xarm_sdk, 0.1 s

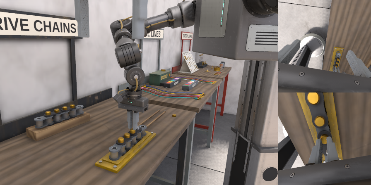R 398 -42 92, 0 -1 -100, 83 -56 0, 12. L 481 380 448, -1 0 -100, 77 -64 0, 110. Base. Camera 470 760 440, -11 -96 -25, -99 11 3
right.set_servo_cartesian([397.7, -42.3, 92.0, 179.9, 0.3, 56.3])
right.set_gripper_position(91)
left.set_servo_cartesian([480.7, 380.2, 448.1, -179.9, 0.4, 49.9])
left.set_gripper_position(850)
base.move(0.0, 0.0, 0.0)

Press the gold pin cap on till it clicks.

right.set_servo_cartesian([397.8, -42.6, 81.4, 180.0, 0.1, 56.5])
left.set_servo_cartesian([480.8, 379.9, 448.1, -179.9, 0.3, 49.9])
base.move(0.2, 0.0, 0.0)
